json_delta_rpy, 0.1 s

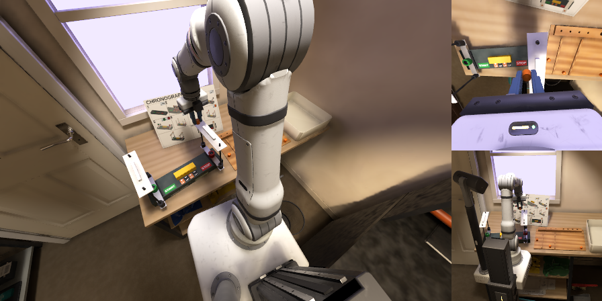R 498 43 321, 0 -1 -100, 27 -96 1, 18. Base. Head -23 54. Camera -9 122 776, 54 -23 -81, -39 -92 0

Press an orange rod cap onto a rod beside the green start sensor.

{"arm": {"position": {"x": -1.1, "y": 23.6, "z": 0.4}, "grip": 0.00}}
